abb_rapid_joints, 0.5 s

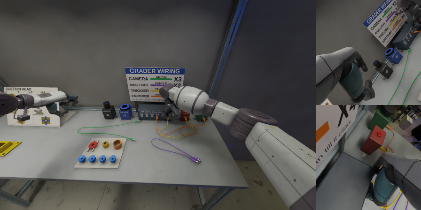R joints 93 21 -79 72 70 -102 145, 805 -49 922, -2 42 -91, -13 -90 -41, 0, tips 22 43 132, 27 70 135, 9 55 79. L joints 131 95 -114 112 85 -29 -11, 656 528 1121, 42 2 -91, -82 43 -37, 17, tips 24 -32 133, 25 -85 135, 8 -54 93. Torso joints 504. Base. Camera 186 3 1491, 82 3 -57, 4 -100 0
T_ROB_R: MoveAbsJ [92.9,20.8,-79.1,71.8,69.8,-102.4,144.8], vmax, fine, tool0;
T_ROB_R: g_MoveTo 0.0;
T_ROB_R: Set_thumb [22.2,43.2,132.3];
T_ROB_R: Set_index [27.2,69.8,134.9];
T_ROB_R: Set_middle [8.5,55.3,79.0];
T_ROB_L: MoveAbsJ [131.3,95.1,-113.6,112.2,85.4,-29.1,-11.1], vmax, fine, tool0;
T_ROB_L: g_MoveTo 16.8;
T_ROB_L: Set_thumb [23.9,-32.2,133.1];
T_ROB_L: Set_index [25.4,-84.5,134.8];
T_ROB_L: Set_middle [8.2,-54.2,92.9];
Set_torso [504.0];
Set_base [0.0,0.0,0.0];

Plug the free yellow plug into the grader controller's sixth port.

T_ROB_R: MoveAbsJ [92.8,20.9,-79.1,72.2,69.9,-102.6,144.8], vmax, fine, tool0;
T_ROB_R: g_MoveTo 0.5;
T_ROB_R: Set_thumb [27.0,50.9,129.5];
T_ROB_R: Set_index [29.3,61.6,130.9];
T_ROB_R: Set_middle [8.6,55.4,79.0];
T_ROB_L: MoveAbsJ [131.0,94.8,-113.7,112.6,84.1,-28.8,-9.6], vmax, fine, tool0;
T_ROB_L: g_MoveTo 16.7;
T_ROB_L: Set_thumb [23.9,-32.1,133.0];
T_ROB_L: Set_index [25.2,-84.7,134.8];
T_ROB_L: Set_middle [8.2,-54.3,93.0];
Set_base [0.3,0.0,0.0];
